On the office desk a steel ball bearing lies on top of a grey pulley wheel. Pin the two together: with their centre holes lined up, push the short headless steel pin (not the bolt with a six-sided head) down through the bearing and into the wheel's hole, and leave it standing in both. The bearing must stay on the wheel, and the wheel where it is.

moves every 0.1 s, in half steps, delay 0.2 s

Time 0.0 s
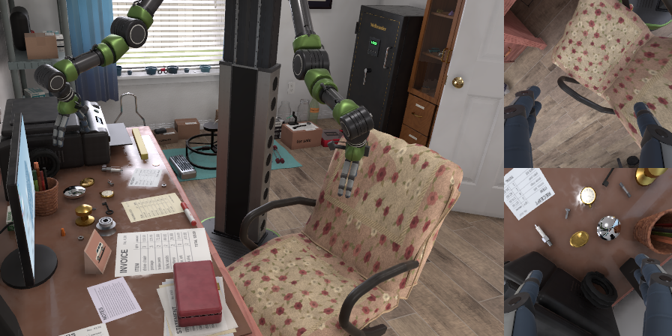C525 R351664638500600500463500407126t500425646i512574647m488574647e394580687 L590665581500600500537500593126t500575645i512426647m488426647e556588644

R500498504 L500498502
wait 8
R502498502t500501500i500499500m500499500
R504498498498508500500t500509500i500491500m500491500 L500496502498500500500
R508498492496516502500t500512500i500488500m500488500 L500494500496500498500
R513498483492530502500t500511499i500489499m500489499 L502490498492500498500
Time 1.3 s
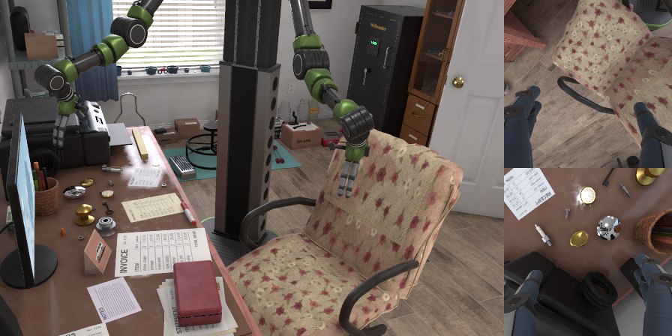C525 R351664638500600500462500407126t500426646i512573647m488573647e394580687 L590665580500600500537500593126t500575645i512426647m488426647e556588644

R517498479492540504500t500510499i500490499m500490499 L502488496490500497500
R521496475490546505500t500511500i500489500m500489500 L502486494490500497500
R523494475492550502500t500512500i500488500m500488500 L502484494490500497500
R525494475492550500500t500512500i500488499m500488499 L502484494490502497500
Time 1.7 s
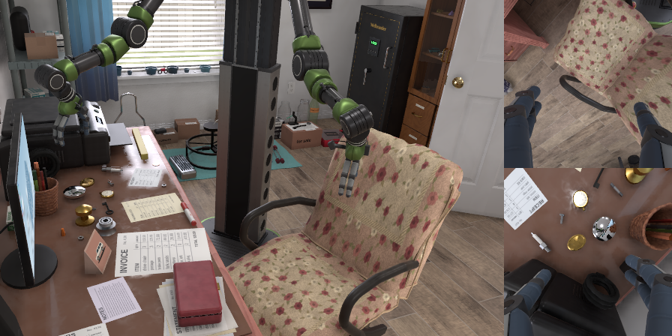C525 R353664635498600497448496414099t500441645i512557646m488557646e395581687 L590664580501600496537503593126t500575645i512426647m488426647e555590646

R523492475492550500500t500512495i500488494m500488494 L504484494488502497500
R523492475494550500500t500512490i500487489m500487489 L504482494488502495500
R523490475494552500500t500513485i500487486m500487486 L504482496488500495500
R525490477496552498500t500511489i500489490m500489490 L502482496488500495500
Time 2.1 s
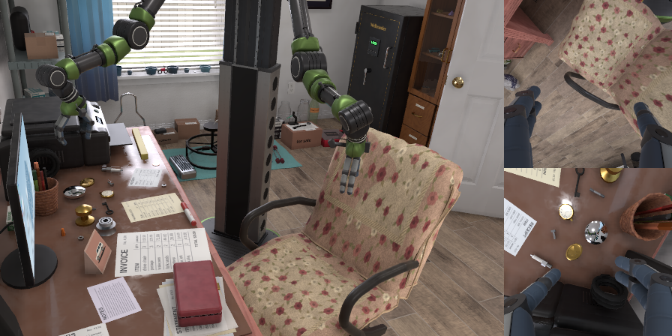C525 R356664630495600494427493432067t500457643i512541643m488541643e396583689 L590661578503600491538508592126t500575645i512426647m488426647e555592649

R525488477496552498500t500511494i500490495m500490495 L502480496488500497500
R523488475496552498500t500499500i500502500m500502500 L502480496488500497500
R522488473494552498500t500507497i500496498m500496498 L502480498490500497500
R520488473494550498500t500505499i500496499m500496499 L502478498490500497500
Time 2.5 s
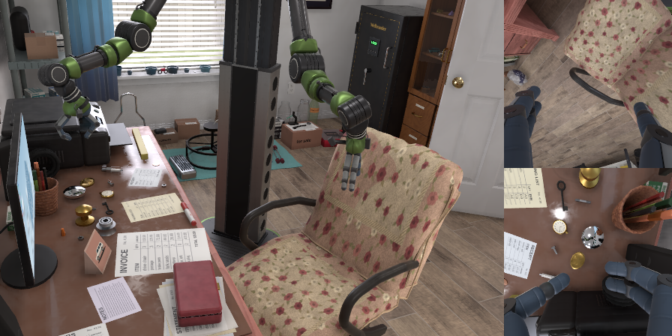C525 R360662626494600493411491455039t500471630i512527631m488527631e398584690 L591659577505599484539513591126t500575645i512426647m488426647e553594652

R520488473494550496500t500507497i500495498m500495498 L500478498488500497500
R518486471494550496500t500511495i500491497m500491497 L500478500488502497500
R518486471494552496500t500502500i500499500m500499500 L500478500488502495500
R516484471494552498500t500505499i500496499m500496499 L500476500488502495500
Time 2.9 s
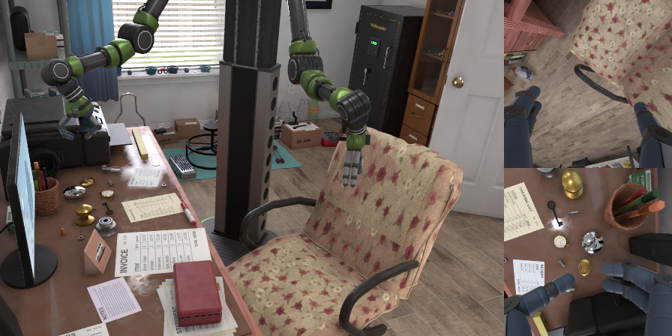C525 R363660621493599493402491481030t500477628i512524630m488524630e400586691 L591656576507597478539517591126t500575645i512426647m488426647e553596655

R516484471494552498500t500495503i500502502m500502502 L500476502490500495500
R514482471494550496500t500496502 L500476502490500497500
R514482469494550496500 L500474502490500497500
R514484471494550496500 L500474502488500497500
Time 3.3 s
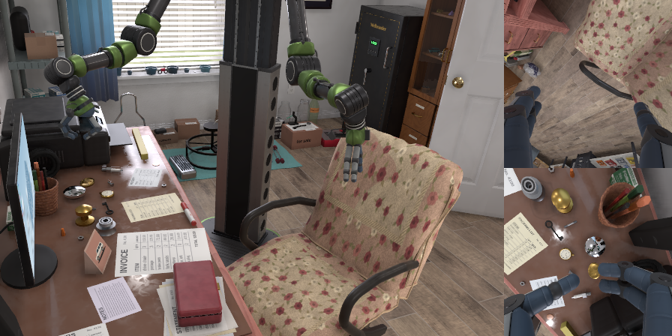C525 R366658616492599492401492510025t500479628i512521630m488521630e402589693 L591652575510596472540522589126t500575645i512426647m488426647e551598658

R512482471494552496500 L500474504488500497500
R512482471492552494500 L500474504488500497500
R510482471492552494500 L500472504488500495500
R510482473492550494500 L498472506488502495500
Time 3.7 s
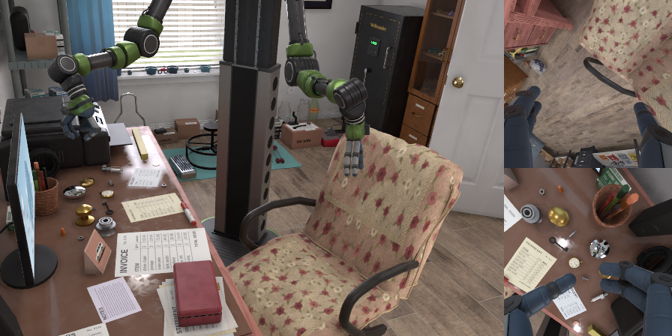C525 R368656611491599492407495537028t500477629i512522631m488522631e404590694 L591648575511594466541526588126t500575645i512426647m488426647e550599661

R509480473494550494500 L498472504488502495500
R509480475494550494500 L498472506490502497500
R509480475494550494500 L498472506490500497500
R509482479494550494500 L498470506490500497500
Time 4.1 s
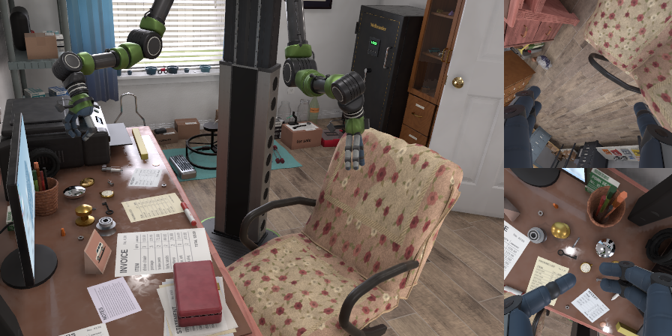C525 R369653606492599490421499561028t500477629i512522631m488522631e406592696 L591644576513591460542531585126t500575645i512426647m488426647e549601664

R507482480492550492500 L498468508488500497500
R507482482492550492500 L498468508488500495500
R507482482492552492500 L499470510488500495500
R507482484494552492500 L497468510488500495500
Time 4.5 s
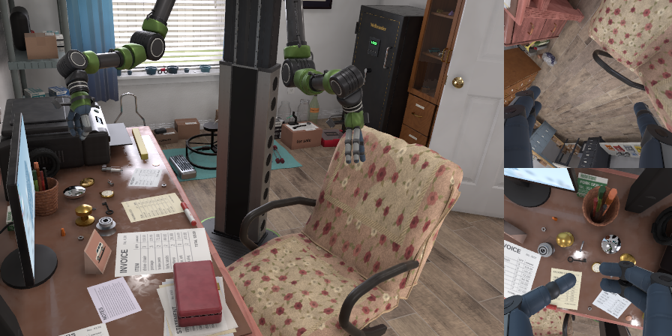C525 R371650602493599489440504580028t500477629i512522631m488522631e409594697 L591640576515588455543535583126t500575645i512426647m488426647e548602667

R505482486494552492500 L497468510490500497500
R505482488494550492500 L497468510490502497500
R505484490493550490500 L497466510490502497500
R503486490493550490500 L497468512488502497500
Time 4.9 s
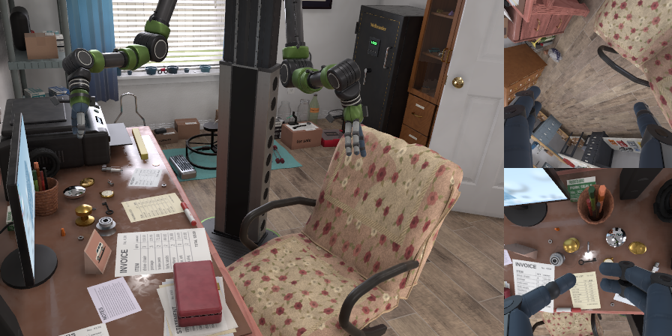C525 R372648599494599488465509593028t500477629i512522631m488522631e412595699 L591635577517585450544539581126t500575645i512426647m488426647e547603670

R503486490493550490500 L497466514488500497500
R501484490492550492500 L497466514488500495500
R504484492490548493500 L497466514490500495500
R502484492490544495500 L495470514490500497500
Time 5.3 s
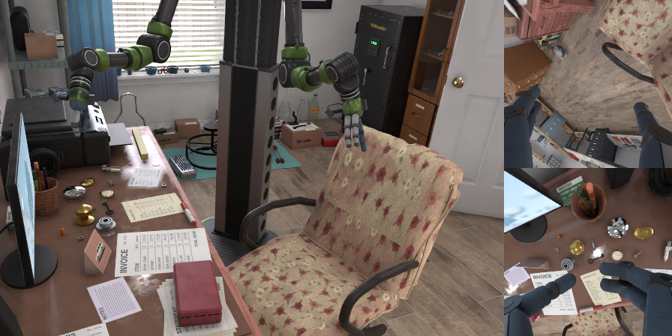C525 R372646597495599486492514599028t500477629i512522631m488522631e414596700 L591630578518581445545543578126t500575645i512426647m488426647e546605674

R502486492490540495500 L497474512492500496500
R502488492492532494500 L497478510492500498500
R502490494492524496500 L498484508
R500492496 L498490506
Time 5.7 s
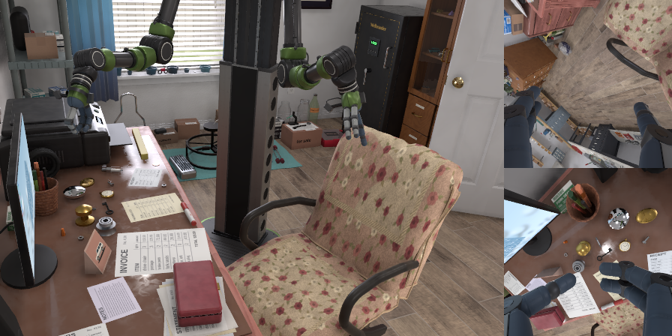C525 R373643595495598482517519597028t500477629i512522631m488522631e416597701 L590625580520578440546546576126t500575645i512426647m488426647e545605677

hold
hold
hold
hold
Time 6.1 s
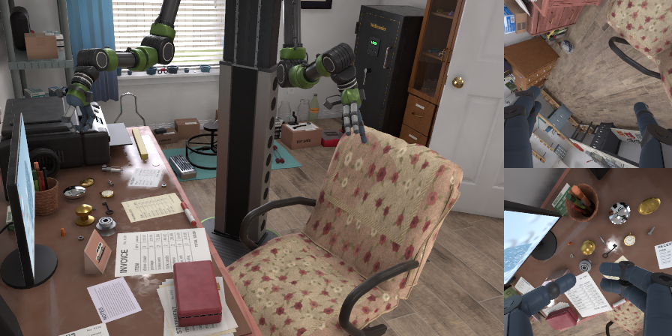C525 R373642594494598480525521595028t500477629i512522631m488522631e416598701 L590624581520577439546547575126t500575645i512426647m488426647e545606677

hold
hold
R500498506 L500496504
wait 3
L498498504
hold
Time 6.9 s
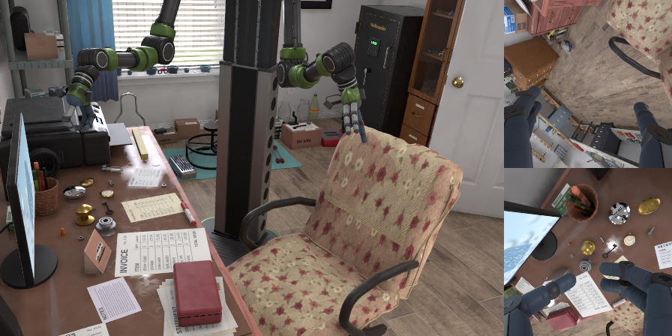C525 R373642595494598480525521595028t500477629i512522631m488522631e416598701 L590623581520577439546547575126t500575645i512426647m488426647e545606677

hold
R500502504 L500500502
R500508504e498508498 L500508502e500510498
R500520504e498520498 L500518502e500520498
R500532502e498534496 L500532502e500536498
R498546502e498546496 L500544502e500548500
R498558502e498552496 L500558502e498556500
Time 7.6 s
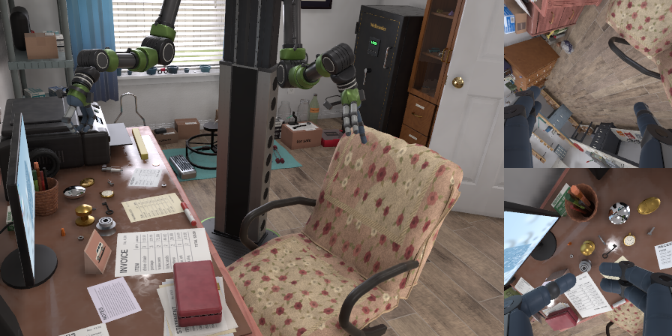C525 R373644595494598480525521595028t500477629i512522631m488522631e417600701 L590625581520577439546547575126t500575645i512426647m488426647e545608677

R498568502e498556498 L500568502e498558504
R500566502e500556498 L500566504e498558504
R500562502e500556498 L500562504e498558502
R500558504e500556498 L500556504e498558500
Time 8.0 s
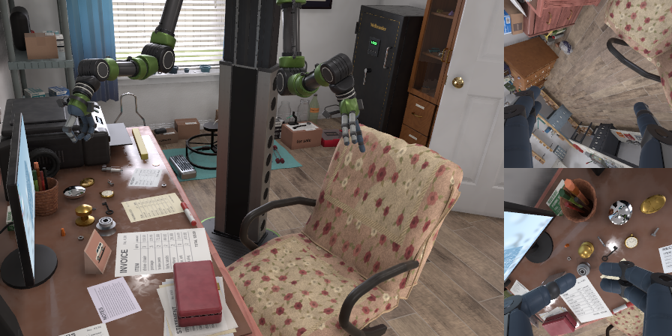C525 R373654595494598480525521595028t500477629i512522631m488522631e416609701 L590635581520577439546547575126t500575645i512426647m488426647e545617678

R500554504e500556498 L498552502e500558498
R500554504e498556498 L498554502e500558498
R500554502e498556496 L498556502e500558498
R500554502e498556496 L500554502e500558498
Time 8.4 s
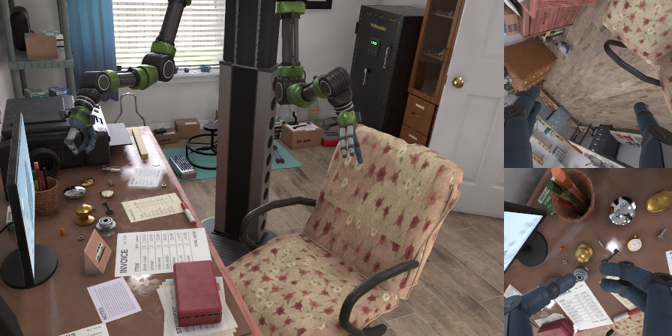C525 R373663595494598480525521595028t500477629i512522631m488522631e417618702 L590644581520577439546547575126t500575645i512426647m488426647e545626678

R500556502e498556496 L500556502e500558498
R500558502e498556496 L500556502e500558498
R500558502e498556496 L500558502e500558500
R500556502e498556496 L500554502e500558498
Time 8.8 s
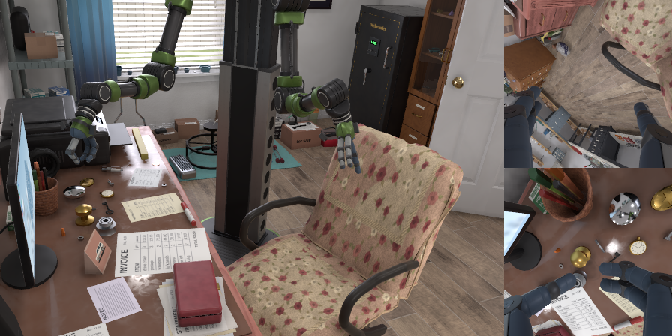C525 R373672595494598480525521595028t500477629i512522631m488522631e417627701 L590653581520577439546547575126t500575645i512426647m488426647e545635678

R500556502e498556496 L500556502e500558500
R500554502e498556498 L500554502e500558498
R500556502e498556498 L500556502e500558500
R500554502e498556498 L500554502e500558500
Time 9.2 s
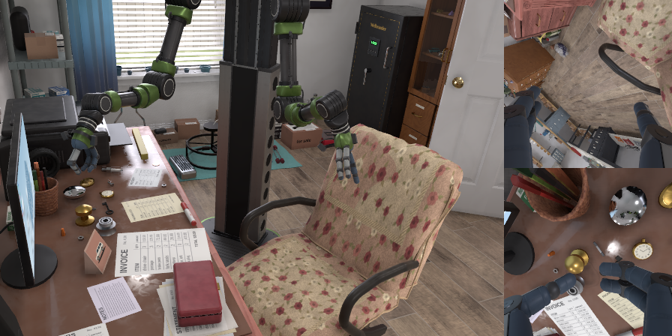C525 R373681595494598480525521595028t500477629i512522631m488522631e417636701 L590662581520577439546547575126t500575645i512426647m488426647e545644678

R500554502e498556498 L500554502e500558500
R500556502e498556498 L500556502e500558500
R498552502e498556498 L500552502e500558498
R498546502e498556496 L500544502e500556496
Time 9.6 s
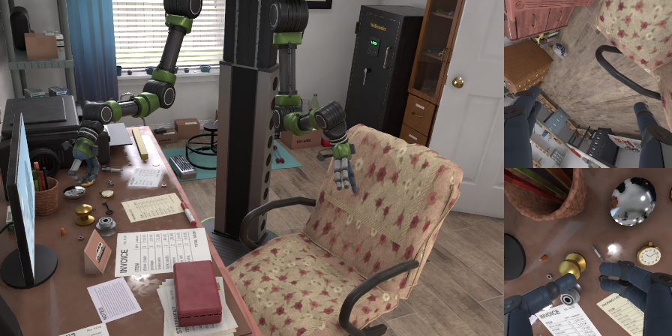C525 R373690595494598480525521595028t500477629i512522631m488522631e417645701 L590671581520577439546547575126t500575645i512426647m488426647e545653678

R498532502e498546496 L498532502e502546496
R500518502 L500518502
hold
L500502504
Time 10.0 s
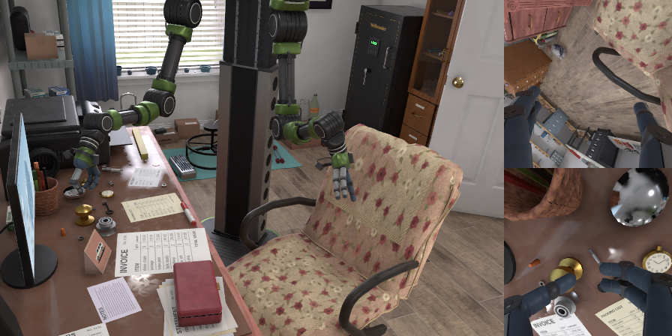C525 R373697595494598480525521595028t500477629i512522631m488522631e416653701 L590678581520577439546547575126t500575645i512426647m488426647e545661677

hold
R500502504
hold
hold
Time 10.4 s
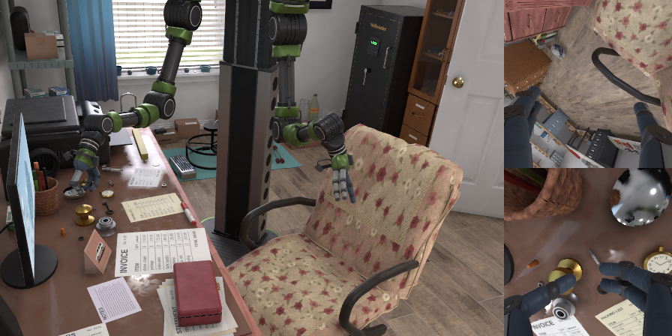C525 R373698595494598480525521595028t500477629i512522631m488522631e416653701 L590679581520577439546547575126t500575645i512426647m488426647e545661677

R500516502i500501500m500501500
R500532500500502498500
R500552500
R498562500
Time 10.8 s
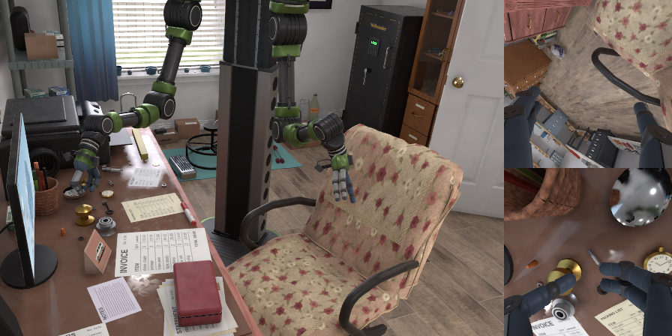C525 R373699595494598480525521595029t500477629i512523631m488523631e417653701 L590679581520577439546547575126t500575645i512426647m488426647e545661677

R498560500500500500500
R498554502
R500540502
R500528502
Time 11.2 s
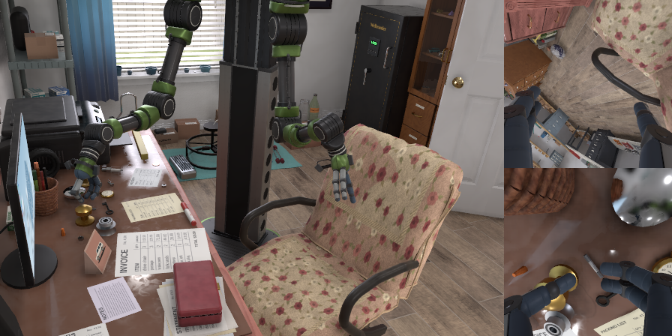C525 R373708595495598480525520595029t500477629i512523631m488523631e416653701 L590679581520577439546547575126t500575645i512426647m488426647e545661677

hold
R500506502
hold
R500500502
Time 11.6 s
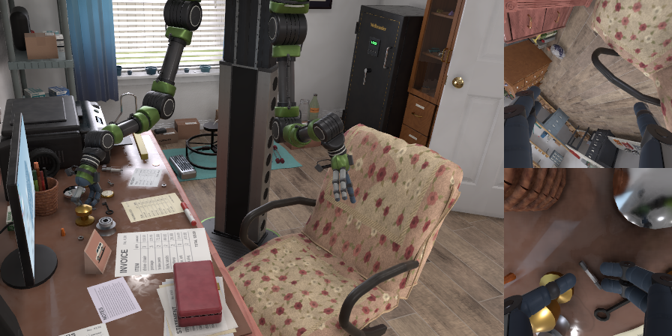C525 R373713595495598480525520595029t500477629i512523631m488523631e416653701 L590679581520577439546547575126t500575645i512426647m488426647e545661677

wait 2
R500500502
R500504502500498500500
R500508502
R500510502
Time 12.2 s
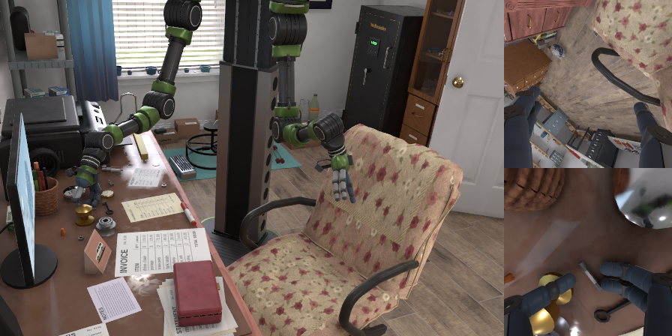C525 R373713595495598480525521595029t500477629i512523631m488523631e416653701 L590679581520577439546547575126t500575645i512426647m488426647e545661677

R500512502500498500500
R500512502
R500514502
R500498502
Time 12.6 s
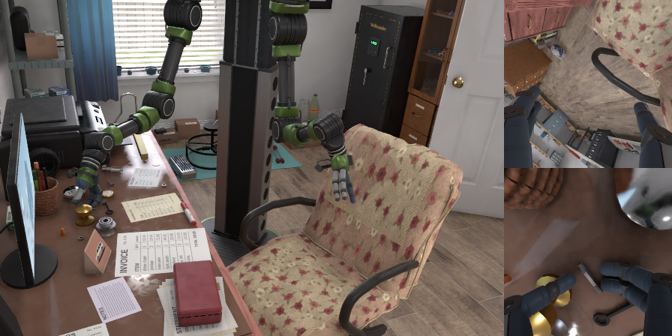C525 R373714595495598480524521595029t500477629i512523630m488523630e416653700 L590679581520577439546547575126t500575645i512426647m488426647e545661677

hold
hold
Ri500501501m500501501
hold
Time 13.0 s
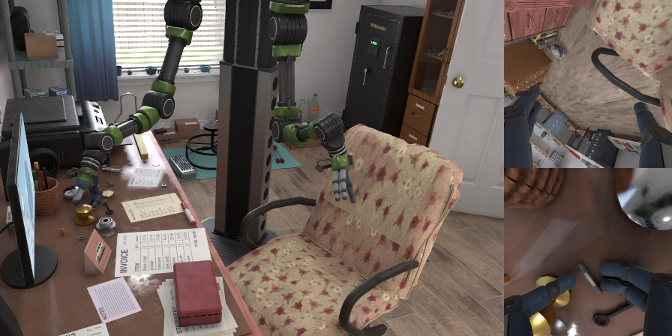C525 R373714594495598480524520595029t500477629i512523630m488523630e416653700 L590679581520577439546547575126t500575645i512426647m488426647e545661677

hold
R498498502t500505500i500495500m500495500
R496498502
R494498502t500505500i500495500m500495500
R496498502t500505500i500495500m500495500
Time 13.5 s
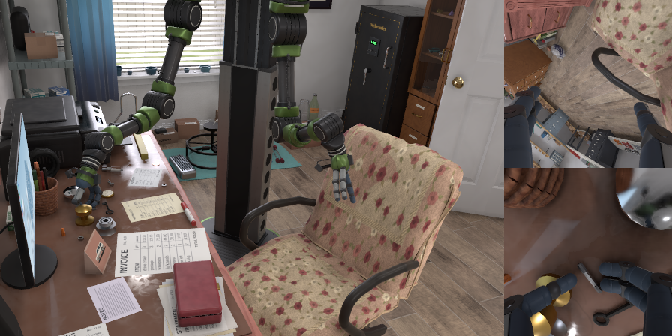C525 R373714595495598480524520595023t500480629i512520630m488520631e416653700 L590679581520577439546547575126t500575645i512426647m488426647e545661677

Rt500505500i500495500m500495500
Rt500505500i500495500m500495500
Rt500505500i500495500m500495500
Rt500505500i500495500m500495500
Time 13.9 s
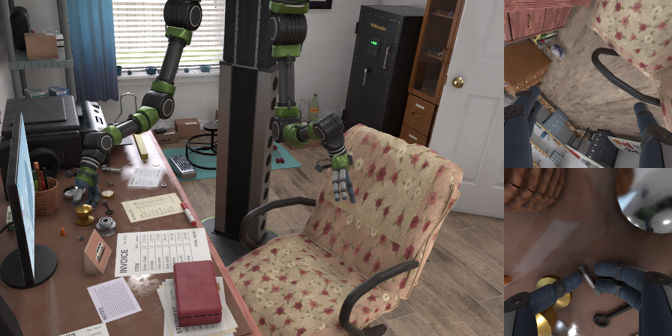C525 R372714595495598480524520595011t500486629i512514630m488514631e416653700 L590679581520577439546547575126t500575645i512426647m488426647e545661677

Rt500505500i500495500m500495500
Rt500505500i500495500m500501500
Rt500505500i500495500
Rt500500499i500500499m500498499
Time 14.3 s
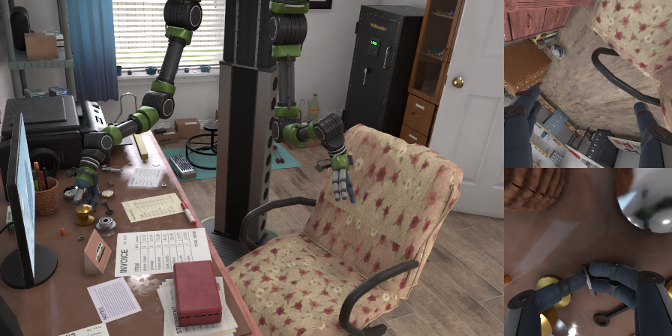C525 R372714595495598480524521595001t500491629i512509631m488511631e416653700 L590679581520577439546547575126t500575645i512426647m488426647e545661677

Rt500501498i500498498m500496498
Rt500504497i500497497m500494498
Rt500505497i500496498m500495498
hold
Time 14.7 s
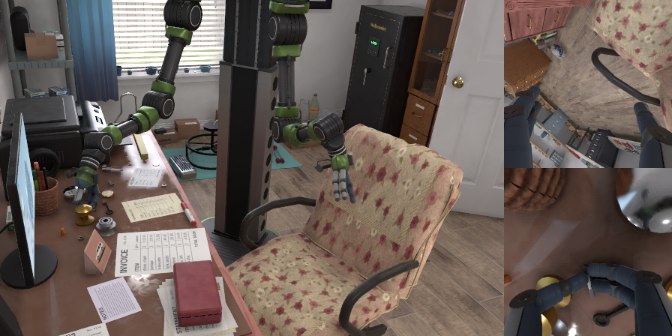C525 R372714595495598480524520595000t500492629i512508630m488510630e416653700 L590679581520577439546547575126t500575645i512426647m488426647e545661677

Rt500505497
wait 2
R500496502
R500492502
R500486502
R498480502
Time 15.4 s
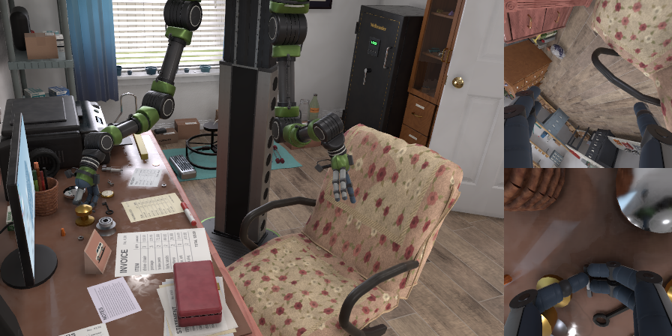C525 R372714595495598480524520595000t500492629i512508630m488508630e416653700 L590679581520577439546547575126t500575645i512426647m488426647e545661677

R498476502498496502500
R498472500496494504500
R496464498494488506500
R496456498491482511500
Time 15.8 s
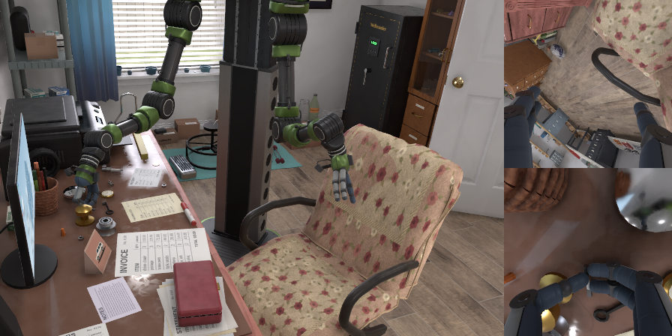C525 R372711595495598480523521595000t500492629i512508630m488508630e416653701 L590679581520577439546547575126t500575645i512426647m488426647e545661677

R494440496487474515500
R496428494483466519500
R494418492481464523500
R493418488479462525500
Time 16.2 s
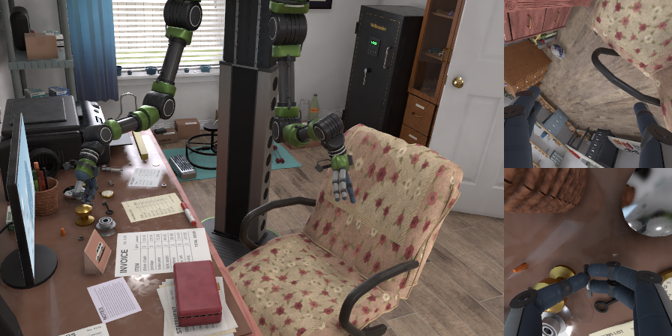C525 R371704594491596474512527596000t500492629i512508630m488508630e416654703 L590679581520577439546547575126t500575645i512426647m488426647e545661677

R493424486480464527500
R495430484478466529500
R495436480478468531500
R495444476476468533500
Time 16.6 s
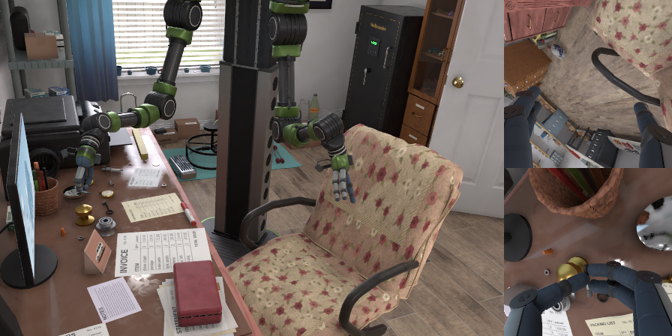C525 R370692591485591462488537592000t500492629i512508630m488508630e416655706 L590679581520577439546547575126t500575645i512426647m488426647e545661677

R492454470476470535500
R492462466476472535500
R492474462476476537500
R494484458476478537500
